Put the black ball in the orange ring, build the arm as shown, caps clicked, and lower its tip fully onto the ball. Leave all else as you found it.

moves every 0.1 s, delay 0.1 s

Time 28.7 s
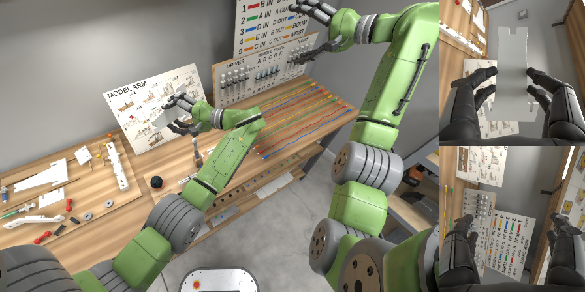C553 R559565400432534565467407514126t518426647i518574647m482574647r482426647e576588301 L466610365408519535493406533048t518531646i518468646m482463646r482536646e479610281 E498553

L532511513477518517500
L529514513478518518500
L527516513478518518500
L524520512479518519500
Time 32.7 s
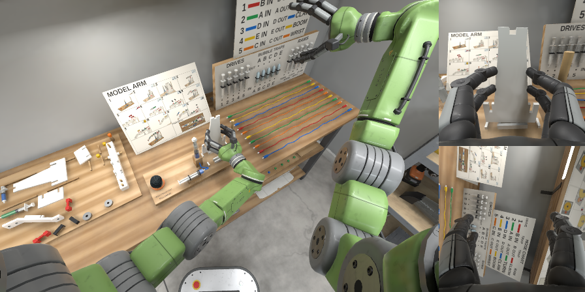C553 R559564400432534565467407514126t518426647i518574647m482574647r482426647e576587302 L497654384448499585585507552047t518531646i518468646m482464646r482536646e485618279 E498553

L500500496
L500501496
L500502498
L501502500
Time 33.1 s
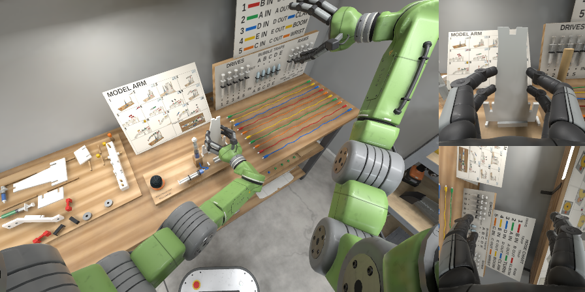C553 R559564400432534565467407514126t518426647i518574647m482574647r482426647e576587302 L498655383448499585585507552047t518531646i518468646m482464646r482536646e485618279 E498553

L502501500500500499500
L500501499501500498500
L497501498502500497500
L495502497502500497500
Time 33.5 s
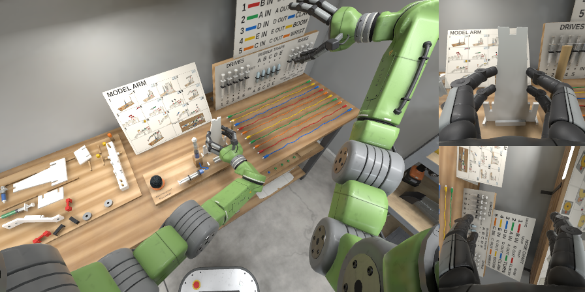C553 R559564400432534565467407514126t518426647i518574647m482574647r482426647e576587302 L498656383448499585585505552047t518531646i518468646m482463646r482536646e486618280 E498553

L495502496502500497500
L495502497
L497503497
L498502498
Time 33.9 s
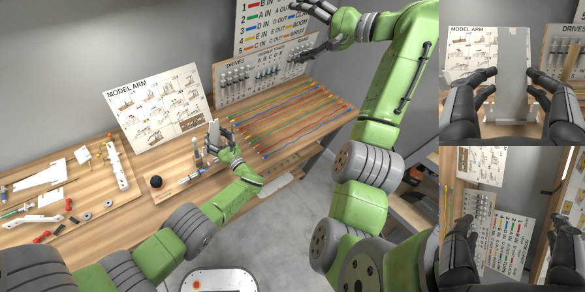C553 R559564400432534565467407514126t518426647i518574647m482574647r482426647e576587302 L497658383448499585585501552047t518531646i518468646m482464646r482536646e485619279 E498553

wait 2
Lt500487497i500519495m500521496r500479496
Lt500494499i500509499m500509499r500490499
Lt500501500i500499500m500499500r500500501
Lr500501500
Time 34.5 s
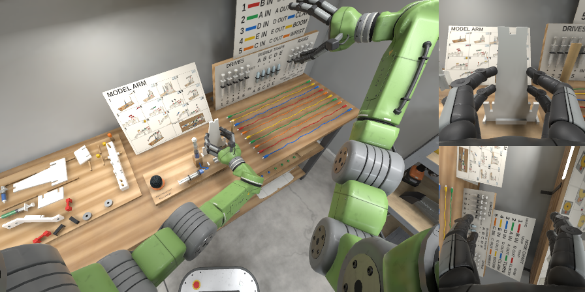C553 R559564400432534565467407514126t518426647i518574647m482574647r482426647e576587302 L497658383448499585585501552048t519531646i518468646m482463646r482537647e485620279 E498553

Lt500501500i500498500m500498500r500501500
Lt500502500i500498500m500498500r500501499
L498500498500500499500t500503500i500496500m500496500r500503500
Lt500512500i500490500m500491500r500509500
L499499499t500512500i500490500m500493500r500511500
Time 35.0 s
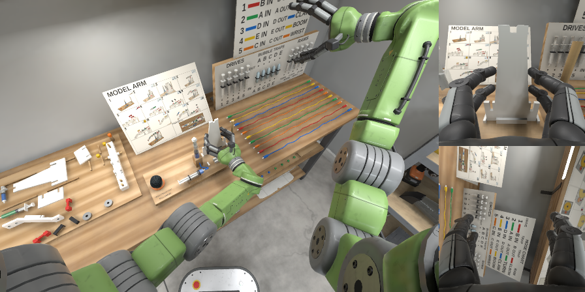C553 R559564400432534565467407514126t518426647i518574647m482574647r482426647e576587302 L497658383448499585585500552054t519535646i518465646m482460646r482540647e485620279 E498553

Lt500508500m500497500r500506500
Lt500502500r500500499
Lr500497500
Lr500497500
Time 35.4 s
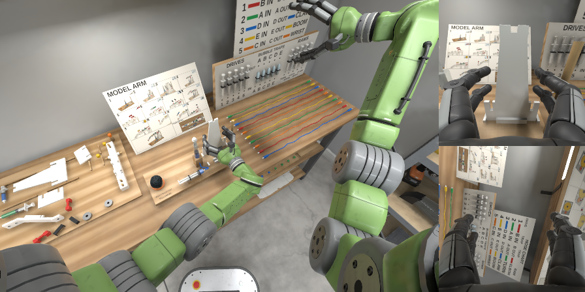C553 R559564400432534565467407514126t518426647i518574647m482574647r482426647e576587302 L497658383448499585585500552074t519546647i518456646m482454647r482548647e485620279 E498553

hold
hold
L508499483i500501500e500507490
L517497467500499499500t500495500i500507500m500507500r500493500e499511479
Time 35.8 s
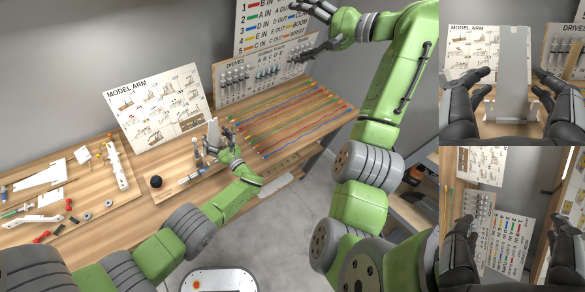C553 R559564400432534565467407514126t518426647i518574647m482574647r482426647e576587302 L497658383448499585585500552074t519545647i518455646m482455647r482545647e485620279 E498553

L514487459501497493500t500498500i500502500m500502500r500498500
L504474458502494486500t500494500i500508500m500508500r500492500
L490464460503491478500t500501500i500498500m500499500r500501500
L478459466503489472500t500501500r500502500
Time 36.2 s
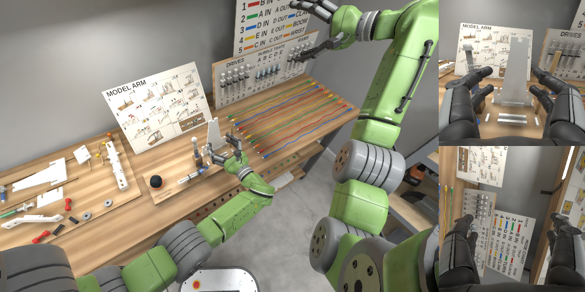C553 R559563400432534565467407514126t518426647i518574647m482574647r482426647e576587302 L502652367445504583583491555067t519542647i518460646m482459647r482541647e481622267 E498553

L466459477503487470500
L457464488504486470500
L449471499503486471500
L444479507502487472500
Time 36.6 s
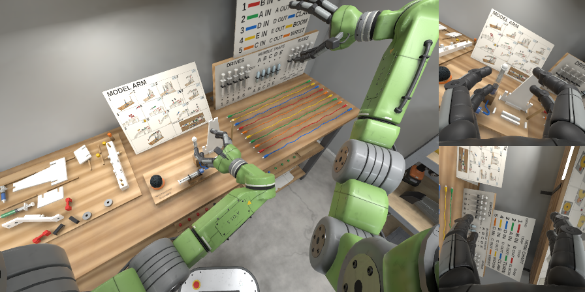C553 R559563400432534565467407514126t518426647i518574647m482574647r482426647e576587302 L489637357438526574561456566069t519543647i518458646m482458647r482543647e470619259 E498553

L441486511501488474500
L439492513501489476500
L438498513500489478500
L439502511499490479500
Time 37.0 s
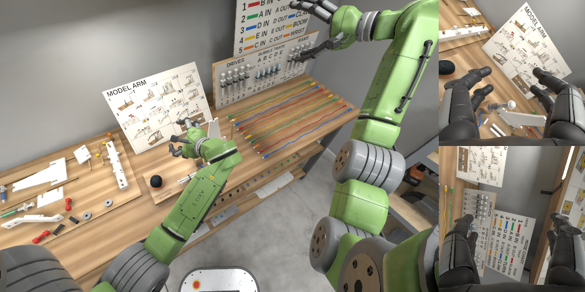C553 R559563400432534565467407514126t518426647i518574647m482574647r482426647e576587302 L464631361442549564527437573069t519543647i518457646m482458647r482543647e461616256 E498553

L439506510498491479500
L439510508497491480500
L439513505496490481500
L439515503495490482500
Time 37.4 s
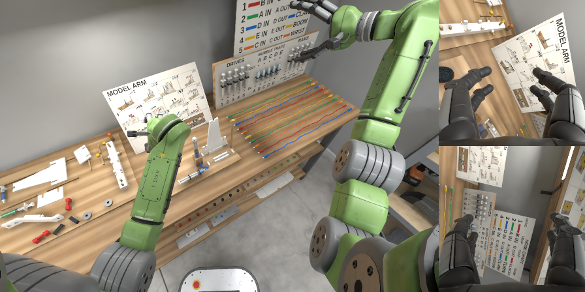C553 R559563400432534565467407514126t518426647i518574647m482574647r482426647e576587302 L438635365452568555496436577069t519543647i518457646m482458647r482543647e455613258 E498553

L440518500495491483500
L441520497494491484500
L442522494493491484500
L443523493493490485500
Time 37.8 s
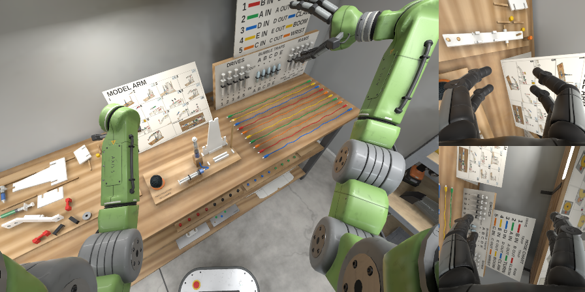C553 R559563400432534565467407514126t518426647i518574647m482574647r482426647e576587302 L413643366465584542470447579069t519543647i518457646m482458647r482543647e448610265 E498553

L444524490492490487500
L445525488492491488500
L447526487491491488500
L447527486491490489500
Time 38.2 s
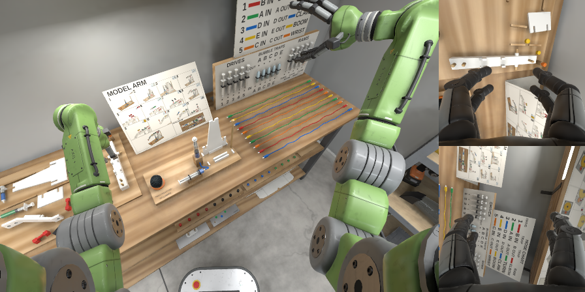C553 R559563400432534565467407514126t518426647i518574647m482574647r482426647e577587302 L389655361479594527449466579069t519543647i518457646m482458647r482543647e436607276 E498553

L447527484490490490500
L449527484490491491500
L454525485490492492500
L460523486491492494500
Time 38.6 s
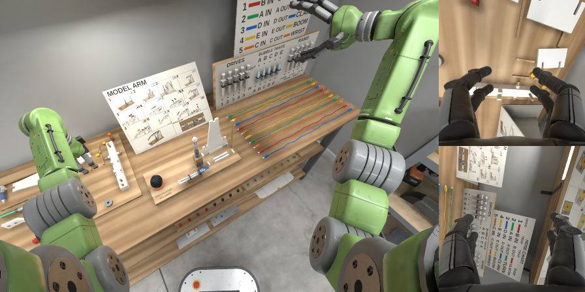C553 R559563400432534565467407514126t518426647i518574647m482574647r482426647e577587302 L367667355493599511434488574069t519543647i518457646m482458647r482543647e418601287 E498553

L469517489493494496500
L484508493496497499500
hold
hold
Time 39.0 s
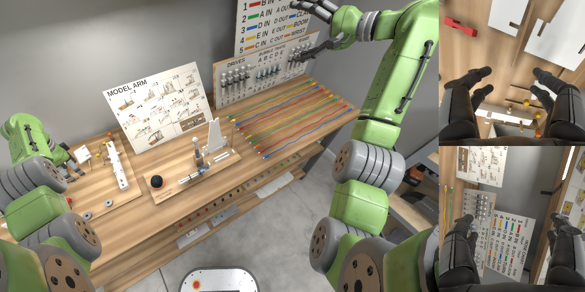C553 R559563400432534565466407514126t518426647i518574647m482574647r482426647e578587301 L354675350502600500427501568069t519543647i518457646m482458647r482543647e405594294 E498553

hold
hold
L501499500
L502499500
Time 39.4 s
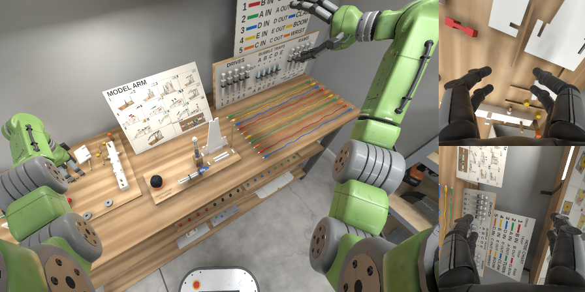C553 R559563400432534565467407514126t518426647i518574647m482574647r482426647e577587302 L353675350500600500427500568069t519543647i518457646m482458647r482543647e404594295 E498553

L503499500
hold
hold
hold
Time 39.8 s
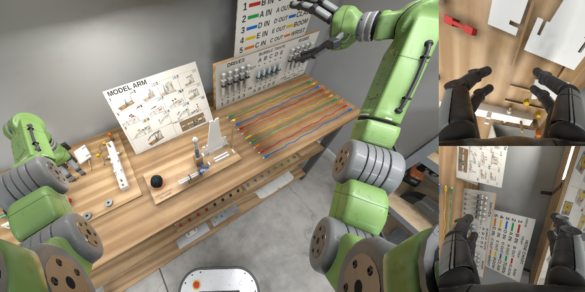C553 R559563400432534565466407514126t518426647i518574647m482574647r482426647e577587302 L354675350500600500427500568069t519543647i518457646m482458647r482543647e405594295 E498553

B499502499
B495509495
B489518491
B483527487
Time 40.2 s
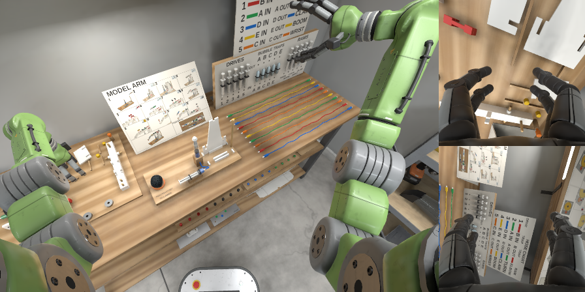C553 R559564400432534565467407514126t518426647i518574647m482574647r482426647e576587301 L353674350500600499427500568069t519543647i518457646m482458647r482543647e404594294 E498553

B479535483
B475543479
B471549476
B469553474
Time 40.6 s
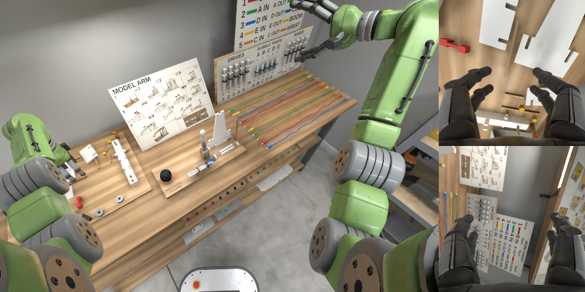C553 R559563399432534565467407513126t518426647i518574647m482574647r482426647e578587304 L353674350500600500427500568069t519543647i518457646m482458647r482543647e406595295 E498553

B467556472
B466558471
B466558471
B468556472
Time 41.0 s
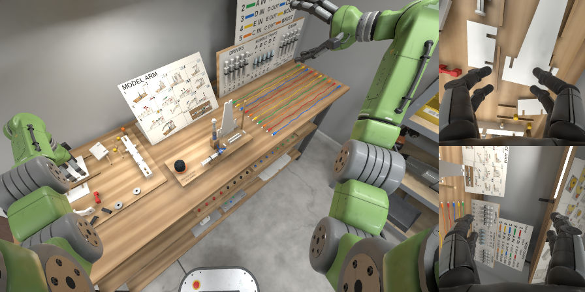C553 R559563400432534565467407514126t518426647i518574647m482574647r482426647e579587304 L354675350500600500427500568069t519543647i518457646m482458647r482543647e407594295 E498553

B469554474
B471550476
B474544478
B478537481
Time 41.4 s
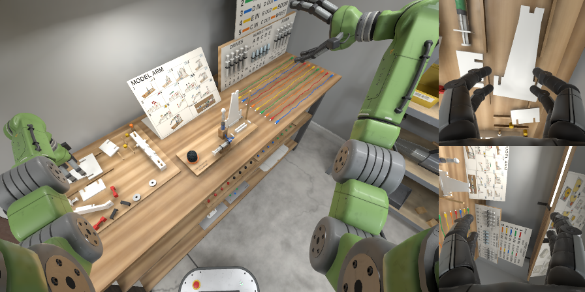C553 R559563400432534565466407514126t518426647i518574647m482574647r482426647e580587305 L355675351500600500427500568069t519543647i518457646m482458647r482543647e408594296 E498553

B482530485
B487521490
B492512494
hold
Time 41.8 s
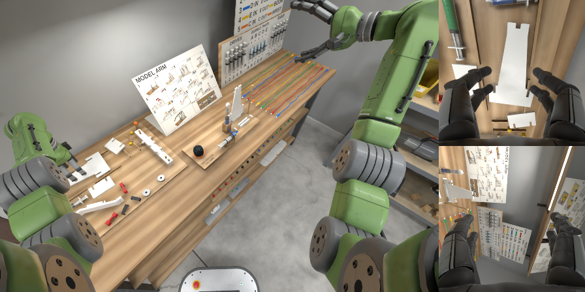C553 R560563401432534565466407513126t518426647i518574647m482574647r482426647e579587303 L355675351500600500427500568069t519543647i518457646m482458647r482543647e407594296 E498553

hold
hold
hold
hold
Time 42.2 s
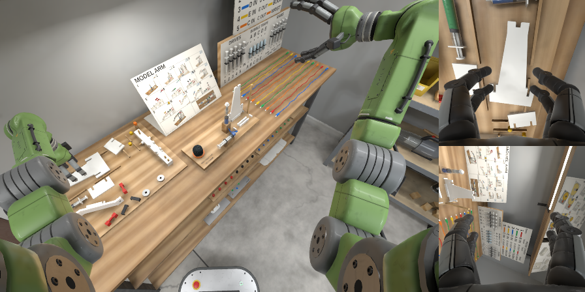C553 R559564400432534565467407514126t518426647i518574647m482574647r482426647e577587301 L354675350500600500427500568069t519543647i518457646m482458647r482543647e405594294 E498553

hold
hold
hold
hold
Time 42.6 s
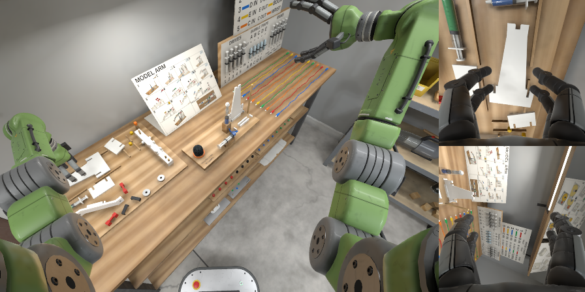C553 R559563400432534565466407514126t518426647i518574647m482574647r482426647e577587302 L354675350500600500427500568069t519543647i518457646m482458647r482543647e406594295 E498553

hold
hold
hold
hold
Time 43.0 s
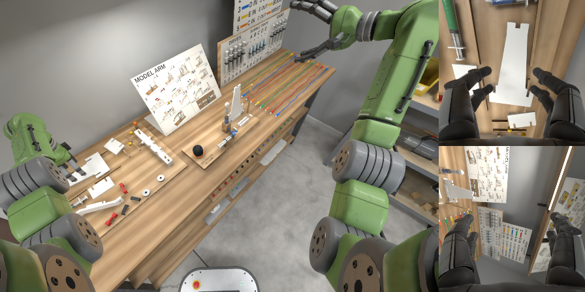C553 R559563400432534565467407514126t518426647i518574647m482574647r482426647e577587302 L354675350500600500427500568069t519543647i518457646m482458647r482543647e405594294 E498553

hold
hold
L501499498
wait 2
L500499498
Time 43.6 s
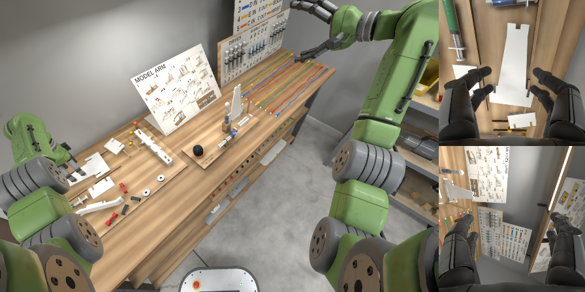C553 R559563400432534565467407514126t518426647i518574647m482574647r482426647e577587302 L354675350500600500427500568069t519543647i518457646m482458647r482543647e405595294 E498553

hold
hold
L499512497
L497524495
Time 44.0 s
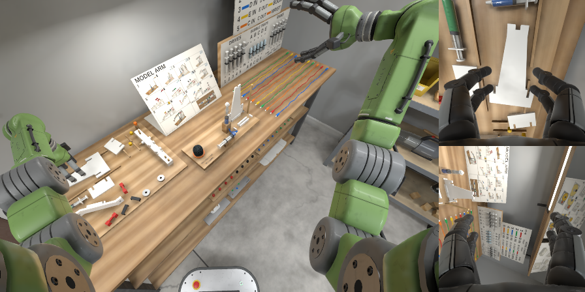C553 R559563400432534565466407514126t518426647i518574647m482574647r482426647e577587302 L354675350500600500427500568070t519543647i518457646m482458647r482543647e405595294 E498553

L499522494
L502512494
L505506494
L507503493
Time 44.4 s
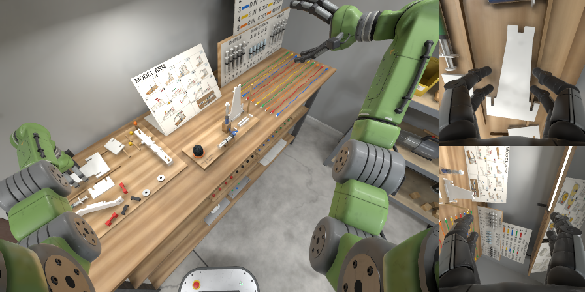C553 R559563400432534565466407514126t518426647i518574647m482574647r482426647e577587302 L353683348500600500427500568070t519543647i518457646m482458647r482543647e404598294 E498553

L508504492
L507504493t500498500
L504503495
L502500497
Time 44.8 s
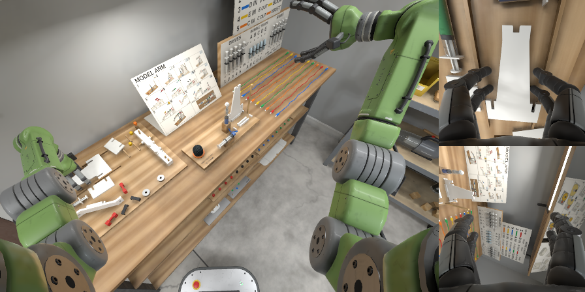C553 R559563400432534565467407514126t518426647i518574647m482574647r482426647e577587302 L355685346500600500427500568070t519543647i518457646m482458647r482543647e406601292 E498553

hold
hold
Lr500499500
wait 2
L499500500501500499500r500498500
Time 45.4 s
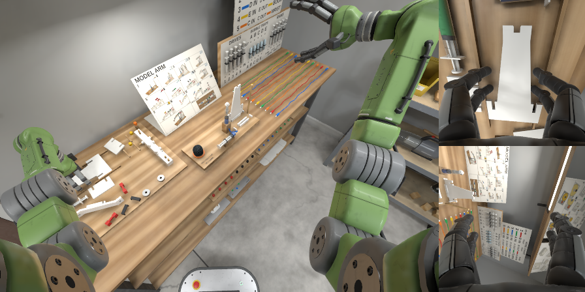C553 R559563400432534565467407514126t518426647i518574647m482574647r482426647e577587302 L356685345500600500427500568070t519543646i518457646m482458647r482544647e407601291 E498553

L498501501502500498500
Le497502501
L500501499
hold
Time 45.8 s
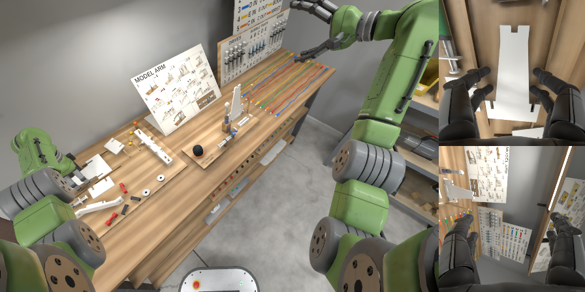C553 R559563400432534565467407514126t518426647i518574647m482574647r482426647e577587302 L355685346502600501427500568071t519543646i518456646m482458647r482542647e405601292 E498553

Lr500501500
Lt500497500i500504501m500503500r500497500
Lt500492500i500509500m500508500r500492500
Lt500488500i500512500m500512500r500488500
Lt500489500i500512500m500511500r500498500
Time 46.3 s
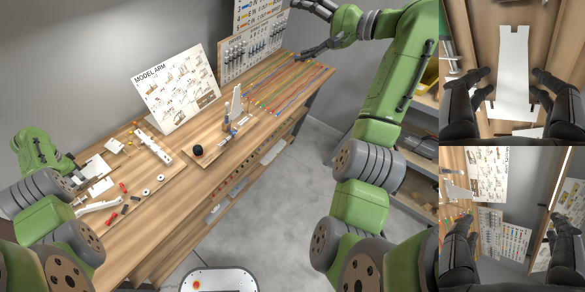C553 R559562400432534565467407514126t518426647i518574647m482574647r482426647e577586302 L355684346502600501427500568068t519540647i518456646m482460647r482540647e405601292 E498553

Lt500495500i500510500m500499500r500502500
Lt500497500i500505500m500499500
Lt500499500i500501500m500502500r500498500
Lt500495499i500506499m500508499r500492499
Lt500491498i500511498m500514498r500487498
Lt500489498i500514498m500516497r500485498
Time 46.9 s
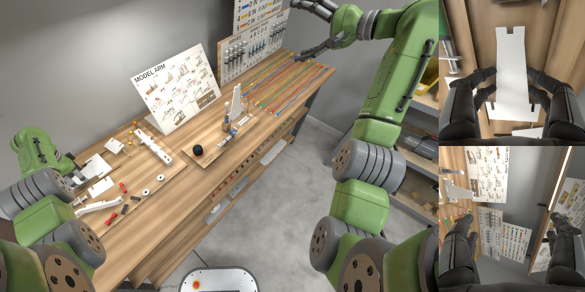C553 R559562400432534565467407514126t518426647i518574647m482574647r482426647e577586302 L355684346502600501427500568048t519531646i518467646m482464647r482537646e405601292 E498553

Lt500490498i500514498
hold
Lr500487498
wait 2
L501486499e504503497
L504470501501501502500e510508494
L516462506501506508500t500492498i500512497m500513497r500486498e525516491
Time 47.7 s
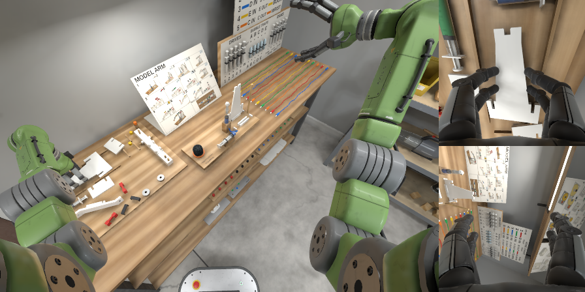C553 R559563400432534565466407514126t518426647i518574647m482574647r482426647e577586302 L355680346501600502427500568042t519528646i518470646m482468646r482535646e406601291 E498553

L530461511501511514500e539521490
L543463514500514519500e547521488
Re500500501 L550465515499517523500e550519488
L554470514498519524500
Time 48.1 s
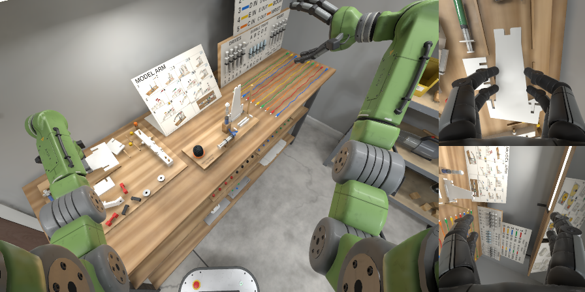C553 R559564400432534565466407514126t518426647i518574647m482574647r482426647e577587302 L368666352479598504442484580041t519527646i518470646m482468646r482535646e422611286 E498553

L555474512496519525500
L557478509495519525500
L559482506495519525500
L559485502494518526500
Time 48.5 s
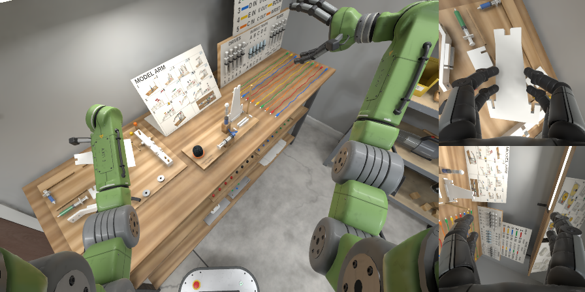C553 R559564400432534565467407514126t518426647i518574647m482574647r482426647e577588302 L391655357446584510476473593041t519527646i518470646m482468646r482535646e441619278 E498553

L560486499494517526500
L560487496494516526500
L560487493495516527500
L558486490496515527500
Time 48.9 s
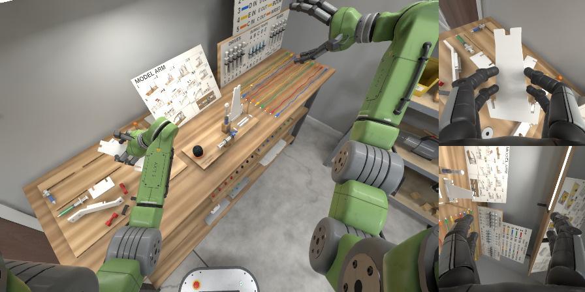C553 R559564400432534565467407514126t518426647i518574647m482574647r482426647e576588302 L416649357422559521510479597041t519527646i518470646m482468646r482535646e455625270 E498553

L557485488496513528500
L556482487496512529500
L554481487497510529500
L550481486498508527500
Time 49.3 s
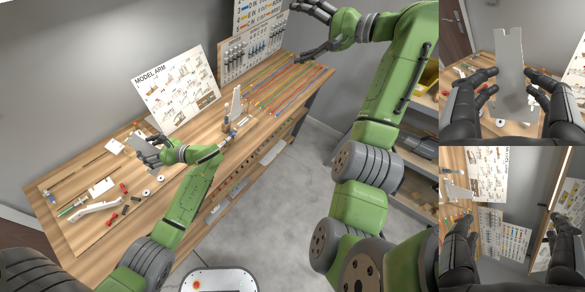C553 R559564400432534565467407514126t518426647i518574647m482574647r482426647e576588302 L441641353410525535534494594041t519527646i518470646m482468646r482535646e462629262 E498553

L544481488499506524500
L526488492500503515500
L509495496
hold
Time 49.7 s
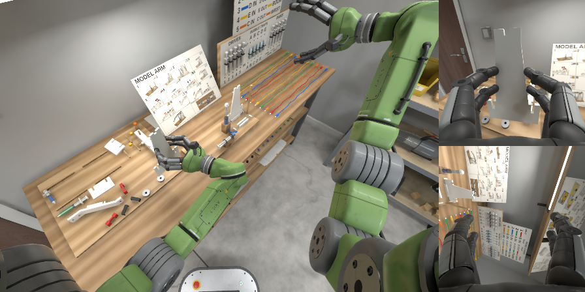C553 R559564400432534565467407514126t518426647i518574647m482574647r482426647e576588302 L456634349409500541541506591041t519527646i518470646m482468646r482535646e466630261 E498553

hold
hold
hold
L498500499
L497500500
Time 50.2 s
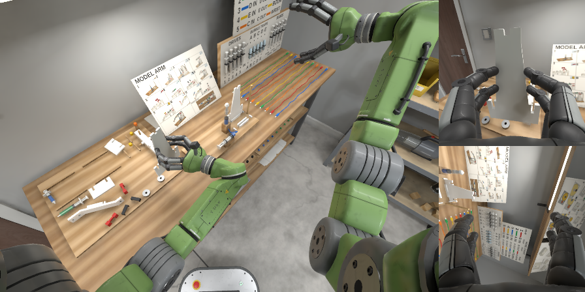C553 R559564400432534565467407514126t518426647i518574647m482574647r482426647e576588302 L456634349409500541541506591041t519527646i518470646m482468646r482535646e467630262 E498553

hold
hold
hold
B502499498
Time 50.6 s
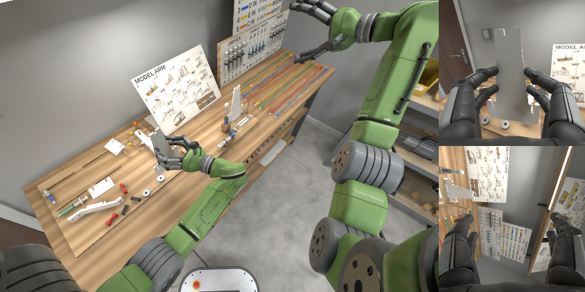C553 R559564400432534565467407514126t518426647i518574647m482574647r482426647e576588302 L455634349409500541541506591042t519527646i518470646m482468646r482535646e467630262 E498553

B509494494
B519488487
B528481480
B535476474
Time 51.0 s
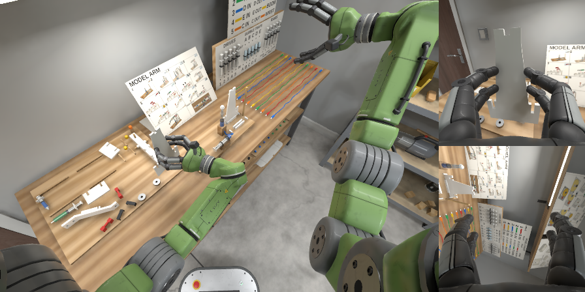C553 R559563401432534565466407513126t518426647i518574647m482574647r482426647e577588304 L456634351409500541541506591042t519527646i518470646m482468646r482535646e467630262 E498553

B542471470
L503500501 B546468466
B548467464
B548467464
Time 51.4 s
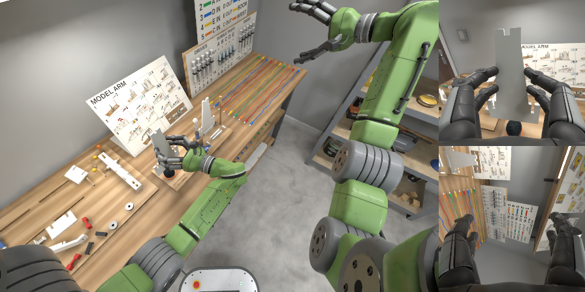C553 R559565401432534565467407514126t518426647i518574647m482574647r482426647e574588300 L455635350409500541541506591042t519527646i518470646m482468646r482535646e465630258 E498553

B547468466
B543470469
B537475473
B530480478
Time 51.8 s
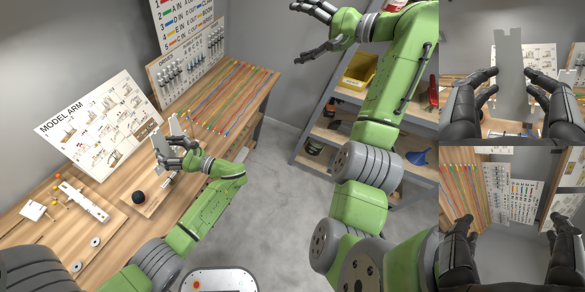C553 R559564400432534565467407514126t518426647i518574647m482574647r482426647e574588299 L455634349409500541541506591042t519527646i518470646m482468646r482535646e464630258 E498553

B521486484
B512492491
hold
hold
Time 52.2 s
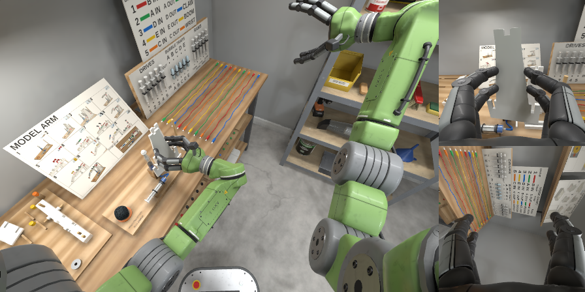C554 R558564399432534565467407514126t518426647i518574647m482574647r482426647e575588300 L454634348409500541541506591042t519527646i518470646m482468646r482535646e465630259 E498553

hold
hold
hold
hold
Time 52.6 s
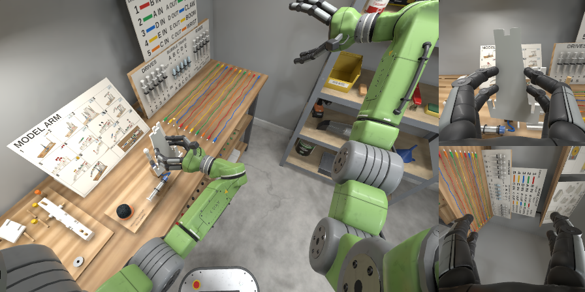C553 R559564400432534565466407513126t518426647i518574647m482574647r482426647e577588303 L456634350409500541541506591042t519527646i518470646m482468646r482535646e467630262 E498553

hold
hold
hold
hold
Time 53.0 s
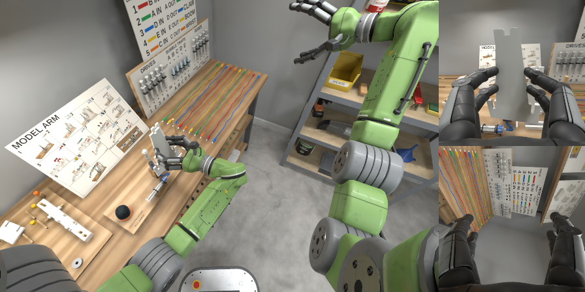C553 R559564400432534565467407514126t518426647i518574647m482574647r482426647e576588302 L455634349409500541541506591042t519527646i518470646m482468646r482535646e466630261 E498553

L506493519501498497500
L513491540502496495500
L508510543501498497500
L499534536499502501500
